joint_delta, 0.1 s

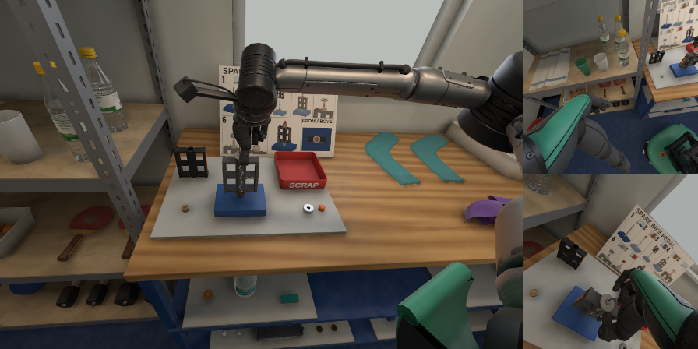R joints 123 57 -107 118 68 -83 84, 518 -213 1008, -1 0 -100, 92 -38 -1, 26, tips 17 18 107, 16 75 108, 6 44 74, -10 40 66, -22 39 59. L joints 92 71 -33 96 102 -116 32, 401 346 1208, -31 -29 -91, -95 13 29, 96, tips 15 12 123, 21 -106 124, 4 -106 125, -13 -107 122, -28 -104 102. Torso joints 226. Base. Head -28 32. Camera 144 -42 1287, 67 -40 -63, -47 -88 7

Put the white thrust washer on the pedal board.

R494501497502492505505501t500500500i500500500m500500500r500500499l500500500 L501499500500500499500500 B500500500
